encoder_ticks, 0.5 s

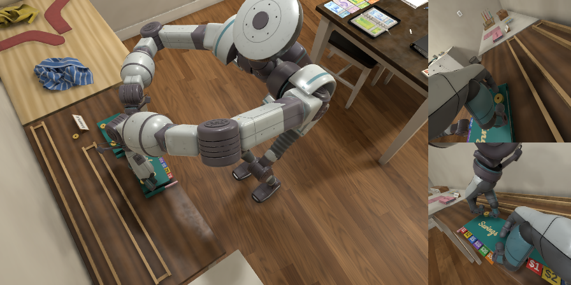R joints 78 63 -47 124 78 -47 46, 645 -118 22, -18 62 -77, 96 29 1, 6, tips 27 40 132, 27 77 134, 9 54 91. L joints 149 7 -124 91 107 -98 169, 720 0 29, 1 1 -100, 12 -99 0, 19, tips 24 -31 133, 25 -86 135, 9 -55 93. Torso joints 275. Camera 874 633 1218, -34 -43 -83, -80 60 1
2938,2762,1511,3454,2940,1516,2571,6,27,40,132,27,77,134,9,54,91,3747,2130,638,3086,3268,938,3971,19,24,-31,133,25,-86,135,9,-55,93,275

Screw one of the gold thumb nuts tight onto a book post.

2933,2760,1508,3451,2938,1519,2567,7,24,39,133,26,78,135,9,54,91,3742,2126,637,3074,3281,932,3982,16,24,-34,133,25,-83,135,9,-54,92,274
